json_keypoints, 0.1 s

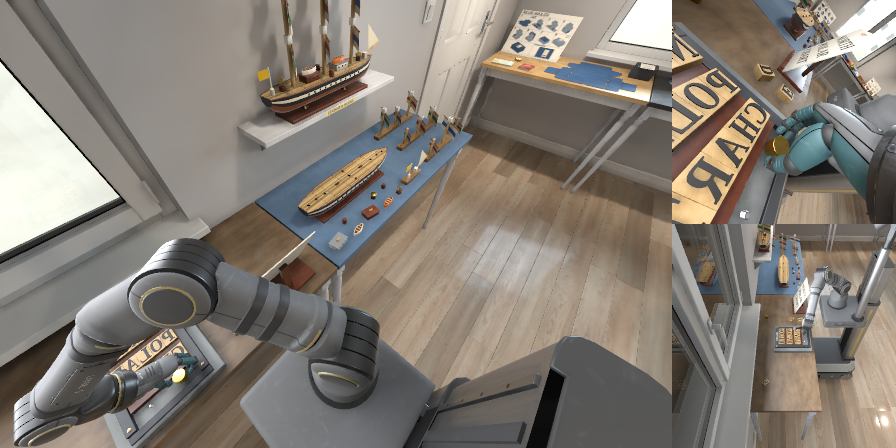R 328 252 46, 0 0 -100, -11 -99 0, 33, tips 12 16 105, 20 62 105, 5 63 105. Base. Head -48 50. Camera -9 102 696, 43 -49 -76, -75 -67 0
{"arm": {"points": [328.2, 251.2, 165.9, 330.9, 278.3, 46.0, 325.0, 225.2, 45.8], "thumb": [12.1, 16.3, 104.5], "index": [19.9, 62.2, 105.1], "middle": [5.1, 62.5, 105.1]}, "base": [0.0, 0.0, 0.000], "head": [-0.843, 0.865]}

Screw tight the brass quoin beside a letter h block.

{"arm": {"points": [327.0, 253.3, 165.0, 318.1, 274.3, 44.9, 336.8, 231.8, 45.1], "thumb": [13.1, 22.3, 104.5], "index": [19.9, 57.2, 105.1], "middle": [5.1, 57.5, 105.1]}, "head": [-0.842, 0.864]}
